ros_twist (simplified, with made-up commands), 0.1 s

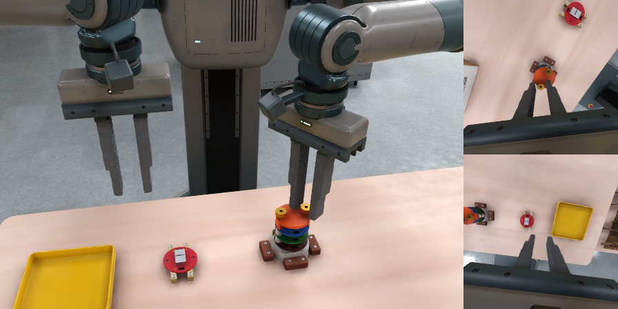R 649 -167 155, 0 1 -100, 9 -100 -1, 29. L 643 86 94, 0 0 -100, -75 -66 0, 26. Camera 1161 -69 532, -83 7 -55, 8 100 0

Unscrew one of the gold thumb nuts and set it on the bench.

right_twist: {linear: {x: 0.000, y: 0.000, z: 0.000}, angular: {x: 0.00, y: 0.00, z: 0.00}}
right_gripper: {position: 0.029}
left_twist: {linear: {x: 0.000, y: 0.000, z: 0.000}, angular: {x: 0.00, y: -0.04, z: 1.91}}
left_gripper: {position: 0.000}
